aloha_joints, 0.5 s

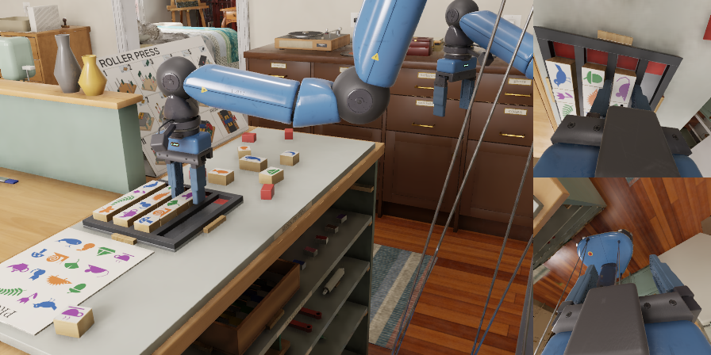R joints 0 -17 130 0 -113 0, 314 -215 106, 0 0 -100, 0 -100 0, 94. L joints 43 9 92 0 -101 -108, 384 498 47, 0 0 -100, -90 -43 0, 39. Torso joints 793. Base. Camera -479 929 456, 76 -54 -37, -59 -81 -3
[0.751, 0.164, 1.604, 0.003, -1.767, -1.879, 0.41, 0.000, -0.303, 2.272, 0.000, -1.970, 0.001, 1.00, 0.793, 0.000, 0.000, 0.000]

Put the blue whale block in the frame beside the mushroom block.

[0.736, 0.163, 1.667, 0.003, -1.829, -1.829, 0.41, 0.000, -0.302, 2.272, 0.000, -1.970, 0.001, 1.00, 0.793, 0.000, 0.000, 0.000]
